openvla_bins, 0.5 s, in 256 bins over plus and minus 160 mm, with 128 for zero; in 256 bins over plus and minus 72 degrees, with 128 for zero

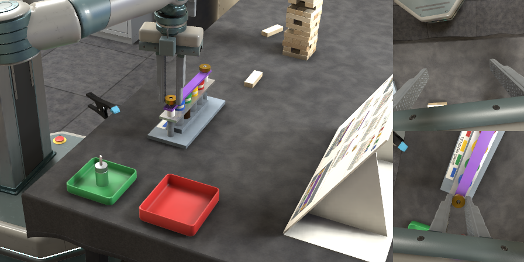R -57 -76 1458, -3 84 54, 98 12 -15, 26. L 9 -358 1830, -3 84 54, 34 -51 79, 128. Camera 843, 2 -84 -54

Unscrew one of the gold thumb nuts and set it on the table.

128 125 127 130 54 80 0 128 128 128 128 128 128 255
